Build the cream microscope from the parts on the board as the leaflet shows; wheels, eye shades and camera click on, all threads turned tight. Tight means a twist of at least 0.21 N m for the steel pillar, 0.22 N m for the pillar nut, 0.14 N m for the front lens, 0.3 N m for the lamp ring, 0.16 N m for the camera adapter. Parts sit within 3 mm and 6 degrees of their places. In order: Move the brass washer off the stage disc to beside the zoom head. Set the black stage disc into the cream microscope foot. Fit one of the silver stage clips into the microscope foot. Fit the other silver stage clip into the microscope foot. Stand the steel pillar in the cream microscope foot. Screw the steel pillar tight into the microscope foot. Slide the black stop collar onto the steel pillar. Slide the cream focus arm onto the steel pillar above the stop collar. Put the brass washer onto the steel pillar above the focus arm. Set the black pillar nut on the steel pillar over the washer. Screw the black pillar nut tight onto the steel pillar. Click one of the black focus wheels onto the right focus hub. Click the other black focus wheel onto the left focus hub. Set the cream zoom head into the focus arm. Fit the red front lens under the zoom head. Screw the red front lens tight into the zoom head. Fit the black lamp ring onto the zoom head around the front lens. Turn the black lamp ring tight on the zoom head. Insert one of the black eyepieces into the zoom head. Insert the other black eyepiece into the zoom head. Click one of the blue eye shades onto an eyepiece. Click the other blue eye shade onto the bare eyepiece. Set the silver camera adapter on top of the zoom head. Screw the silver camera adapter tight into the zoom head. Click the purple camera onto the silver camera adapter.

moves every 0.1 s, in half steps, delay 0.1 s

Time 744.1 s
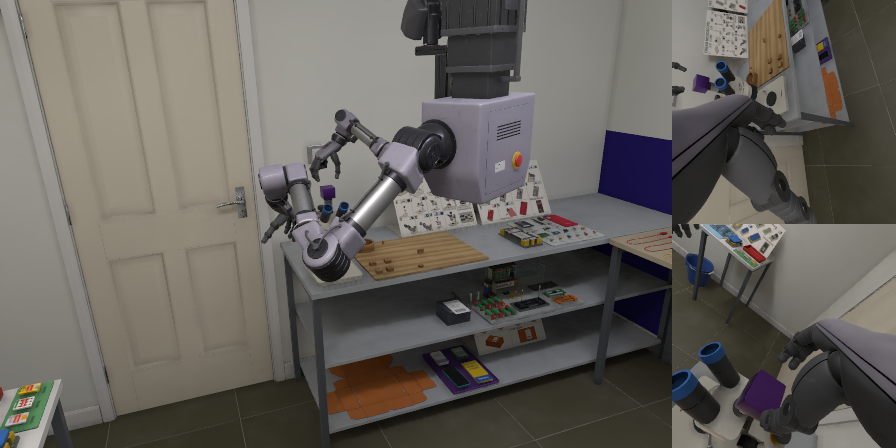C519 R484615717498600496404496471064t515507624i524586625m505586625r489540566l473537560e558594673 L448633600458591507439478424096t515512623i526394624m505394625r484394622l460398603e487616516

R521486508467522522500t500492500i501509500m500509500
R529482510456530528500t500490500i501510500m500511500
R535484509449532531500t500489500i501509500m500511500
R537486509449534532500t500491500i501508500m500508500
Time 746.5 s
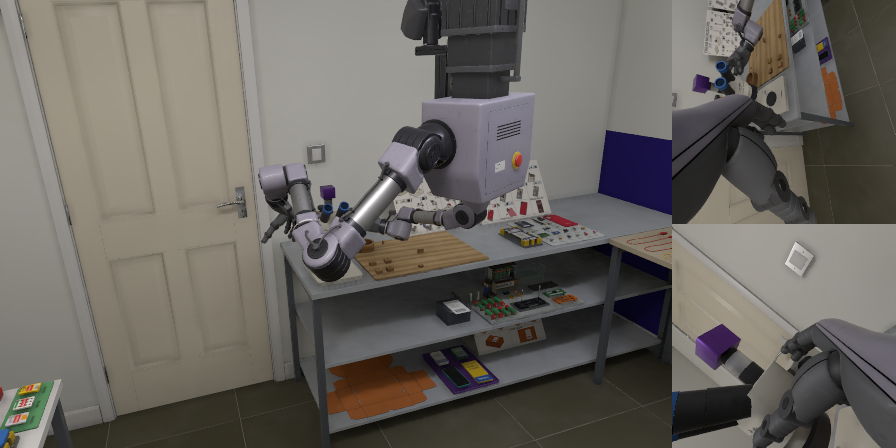C519 R502659718406490468470481594096t515491624i526602625m505602625r489540566l473537560e609640659 L448633600458591507439478424096t515512623i526394624m505394625r484394622l460398603e487616516

hold
hold
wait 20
R488500498
R477498493
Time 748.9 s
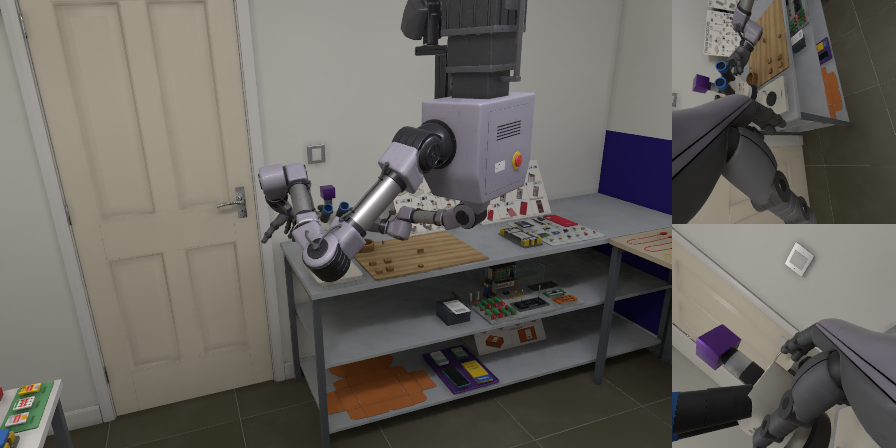C519 R501659717406490468470481594096t515491624i526602625m505602625r489540566l473537560e608640659 L449634600458591507439478424096t515512623i526394624m505394625r484394622l460398603e487616516

R467496489
R467498489
R469496490
R473496493502500500500
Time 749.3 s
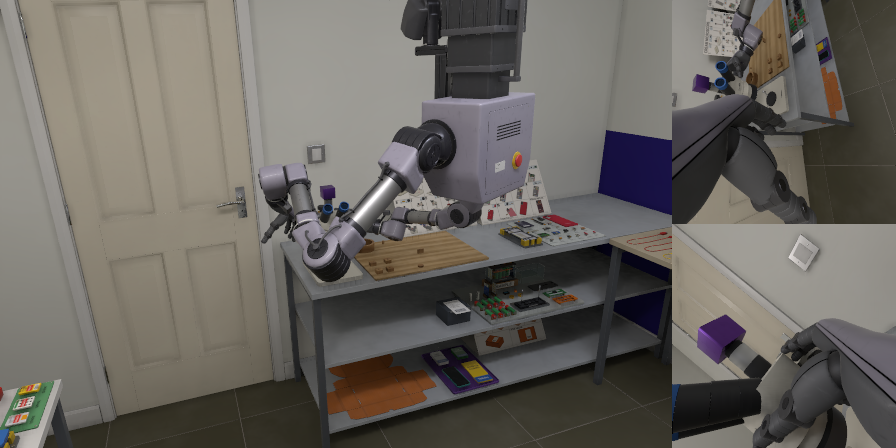C519 R494658715406490468470481594096t515491624i526602625m505602625r489540566l473537560e603639659 L448633600458591507439477424096t515512623i526394624m505394625r484394622l460398603e487616516

R485498495
hold
R500500500
hold
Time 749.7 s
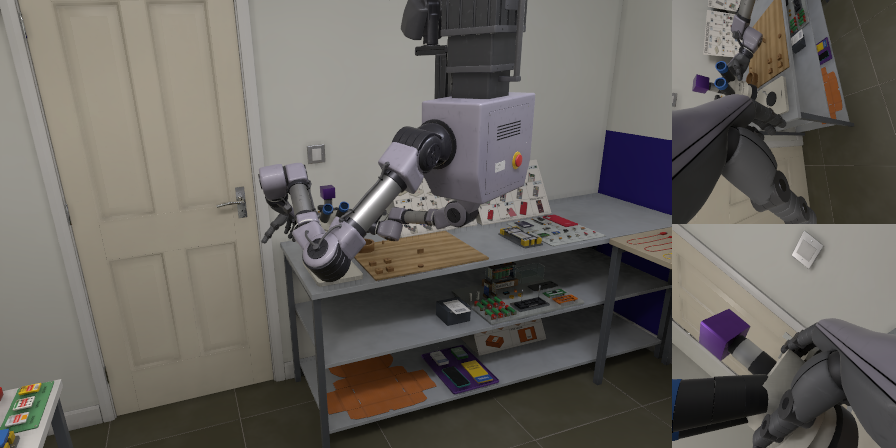C519 R492658715406490468470481594096t515491624i526602625m505602625r489540566l473537560e601638659 L448633600458591507439478424096t515512623i526394624m505394625r484394622l460398603e487616516

Rt500502500i500499500m500499500
Rt500505500i500495500m500496500
Rt500505500
Rt500505500i500496500m500495500
Rt500505500i500496500m500495500
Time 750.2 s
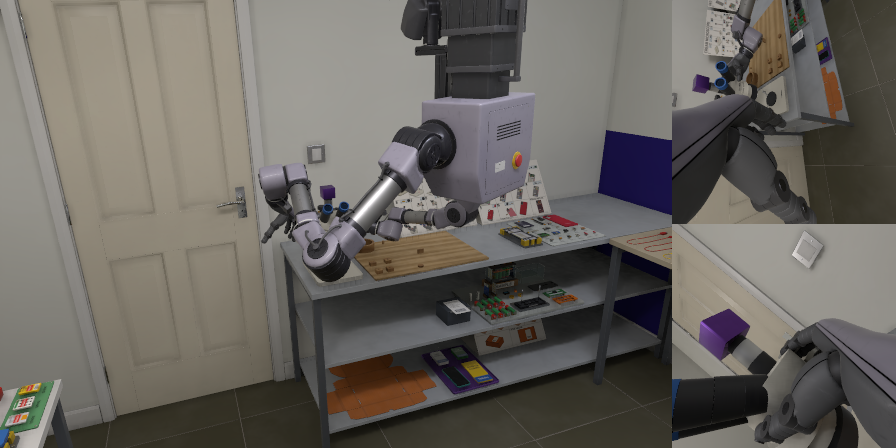C519 R492658715406490468470481594085t515497624i525597626m505598625r489540566l473537560e601638659 L448633600458591507439478424096t515512623i526394624m505394625r484394622l460398603e487616516

Rt500505500i500495500m500495500
Rt500505500i500501500m500495500
Rt500505500m500495500
Rt499500500i500501500m500495500
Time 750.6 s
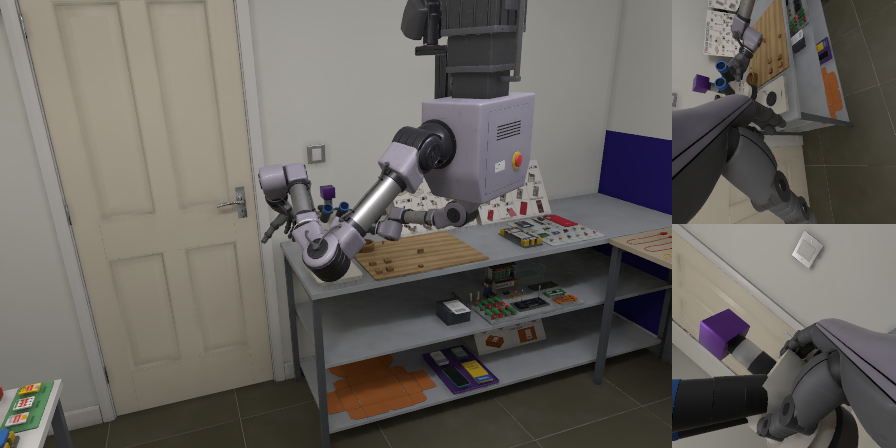C519 R492658715406490468470481594078t515502624i525597625m505592625r489540566l473537560e601638659 L448633600458591507439478424096t515512623i526394624m505394625r484394622l460398603e487616516

Rt500506501i500497501m500498500
Rt501524499i499488501m500489499r500500498l500500498
Rt502541494i499480501m500482497r500500497
Rt503547491i498476500m500478496l500500497
Rt503547490i498476500m500477496r500500497
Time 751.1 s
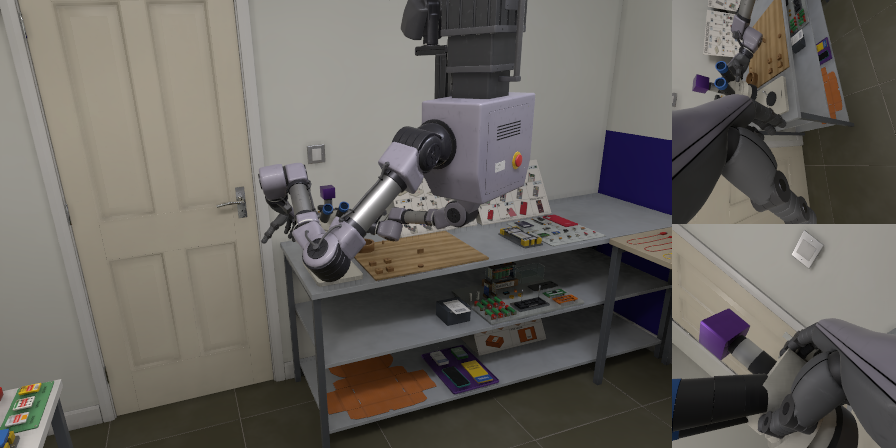C519 R492658714406490468470481594073t515504625i525595626m505591625r489540563l473537557e601638659 L448633600458591507439478424096t515512623i526394624m505394625r484394622l460398603e487616516

Ri498476500r500500497l500500498
Ri498476500l500500498
Ri498476500r500500497l500500498
hold
Ri498476500r500501497l500501498
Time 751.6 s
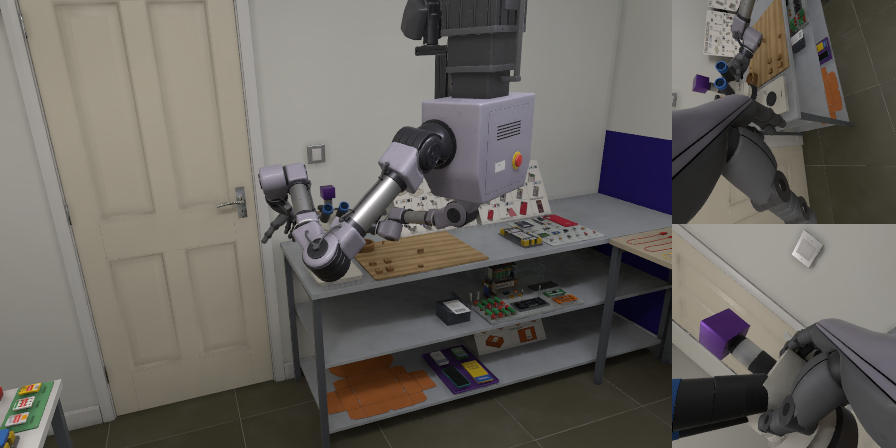C519 R492658714406490468470481594073t515505625i525594626m505591625r489540559l473537555e601638659 L448633600458591507439478424096t515512623i526394624m505394625r484394622l460398603e487616516

hold
hold
Ri498476500r500501499l500501498
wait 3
Rt502546490i498476500r500501499l500501499
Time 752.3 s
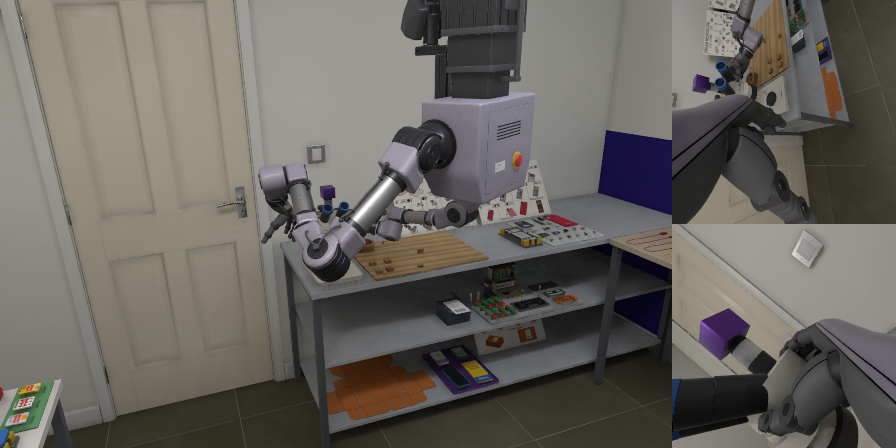C519 R492658715406490468470481594073t515504625i525594626m505591625r488543556l472540551e601638659 L448633600458591507439478424096t515512623i526394624m505394625r484394622l460398603e487616516

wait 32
R502500502
R504500503
R504500503
R505500503
hold
hold
R504500503
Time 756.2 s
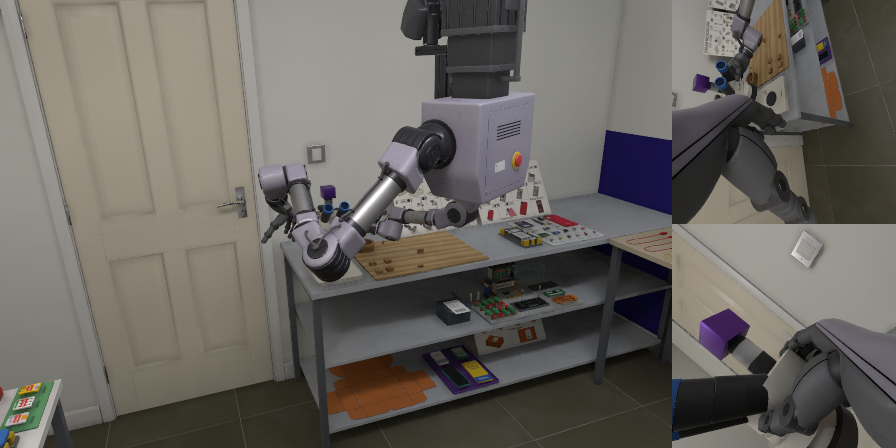C519 R493658715406490468470481594073t515504625i525594626m505591625r488543556l472540551e601638659 L448633600458591507439477424096t515512623i526394624m505394625r484394622l460398603e487616516

R502500502
hold
R502500502
hold
hold
R500500500500500500500
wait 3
R500500500500500500500
hold
hold
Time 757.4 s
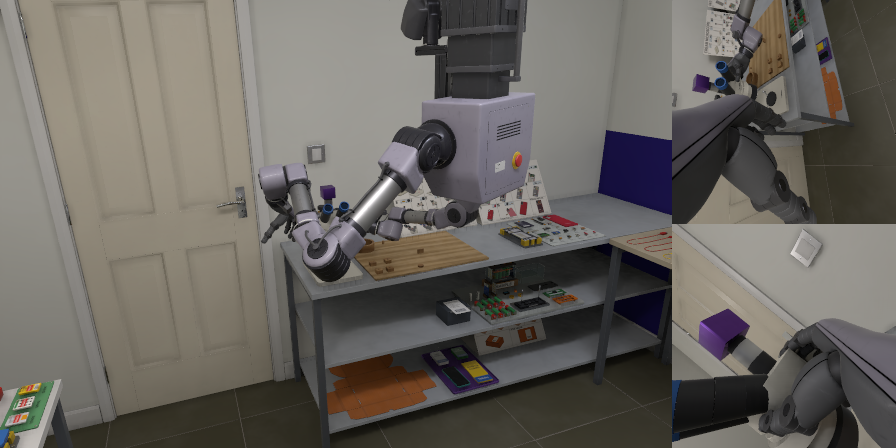C519 R492658715406490468470482594073t515504624i525594626m505591625r488543556l472540551e601638659 L448633600458591507439478424096t515512623i526394624m505394625r484394622l460398603e487616516

hold
Rt502537494i499481500m500481497
Rt500515500i500493501m500493500
R502500502502498500500t500499500i500501500m500500501
Rm500501500
R500500500502500500500i500501500m500501500
Rt500501500i500501500
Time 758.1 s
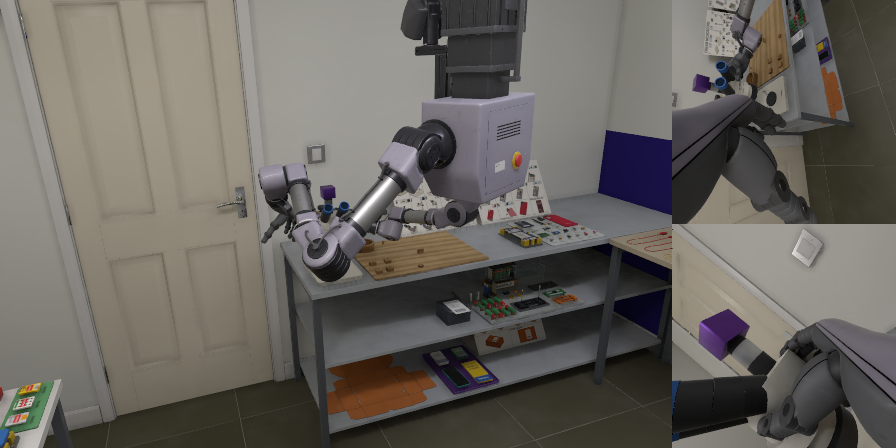C519 R493658715406490467469481593078t515501624i525596626m505592626r488543556l472540551e601638659 L448633600458591507439478424096t515512623i526394624m505394625r484394622l460398603e487616516

R500500500t500499500i500503500m500503500
Rt500494500i500503501m500507500r500499502l500499502
Rt500488499i501508499m500510500r500498506l501498505
Rr500497507l501498507
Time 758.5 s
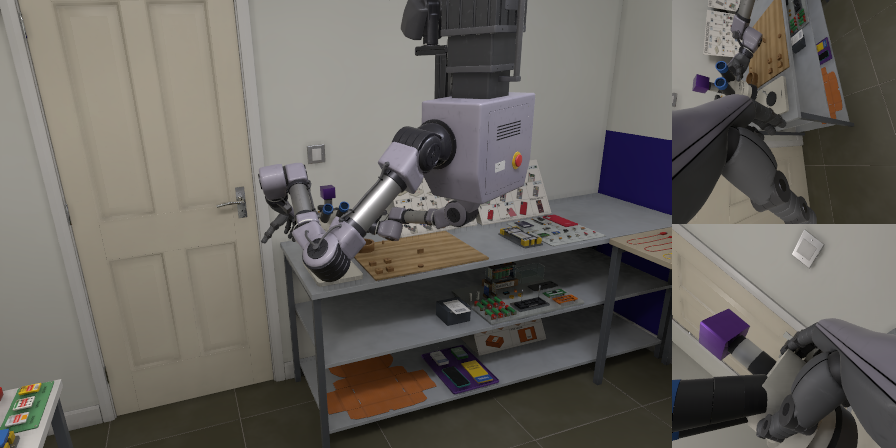C519 R493658715406490467470481593090t515496624i526602626m505599626r488542558l473539552e601638659 L448633600458591507439478424096t515512623i526394624m505394625r484394622l460398603e487616516

Rt500495500i500504499m500503500r500498507
Rr500499505l500500504
Rl500500502
hold
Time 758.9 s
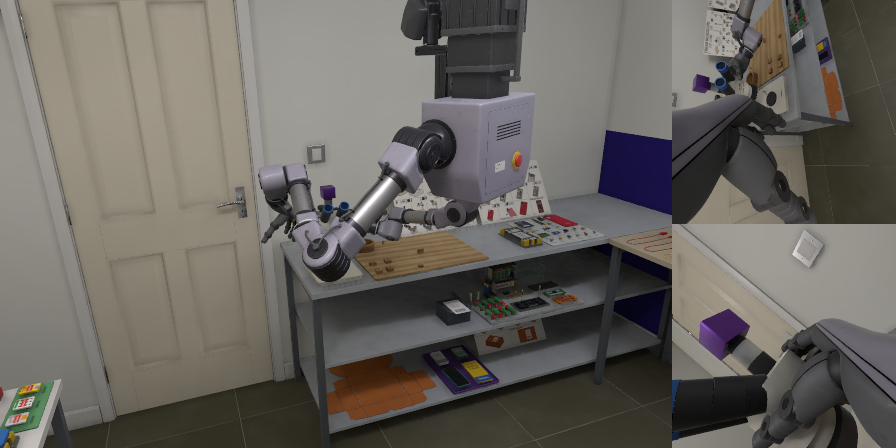C519 R493658715406490467470481593096t515491624i526604625m505602626r489540566l473538559e601638659 L448633600458591507439478424096t515512623i526394624m505394625r484394622l460398603e487616516

Rt500501500i500501500l500500501
Ri500499500
R502500500
R515502505i500498501
R531504510
R550504516502498498500
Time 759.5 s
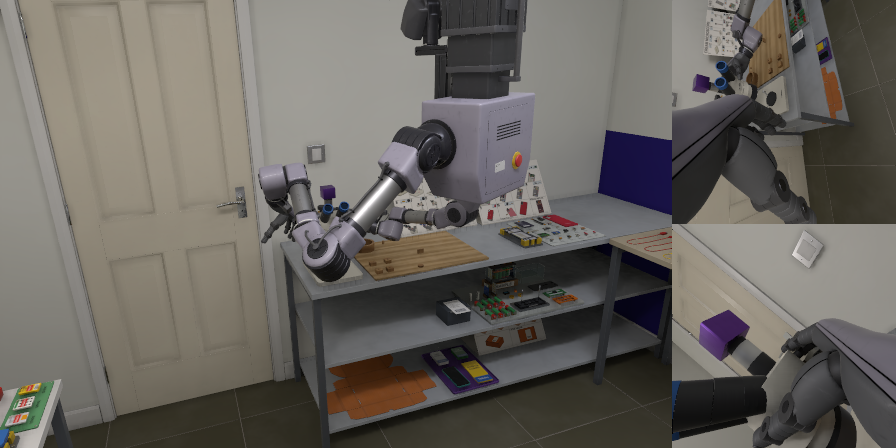C519 R495658716406490467470481593096t515492624i526603625m505602626r489540566l473538560e604639660 L448633600458591507439478424096t515512623i526394624m505394625r484394622l460398603e487616516

R563500521509496496500
R568490518525486489500
R567480513542476482500
R565472513551472478500
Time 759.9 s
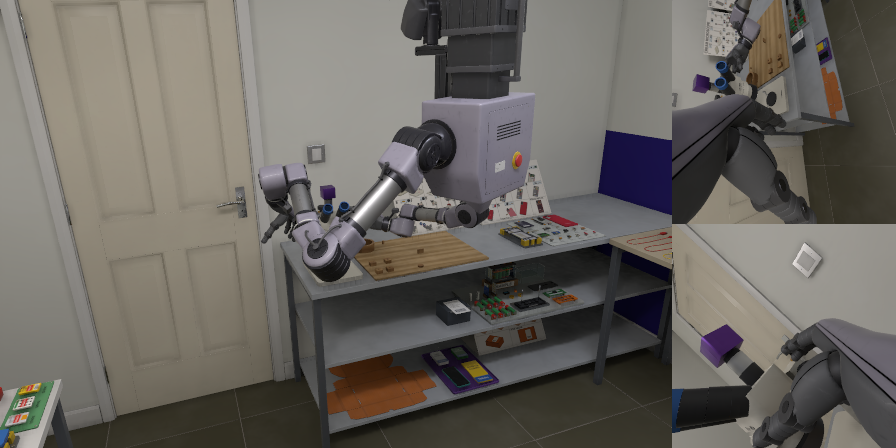C519 R508657719408501460461471587096t515492624i526602625m505602626r489540566l473538560e616639664 L448633600458591507439478424096t515512623i526394624m505394625r484394622l460398603e487616516

R561470510552472476500
R560470508552470476500
R556472507552470476500
R556472507552472476500
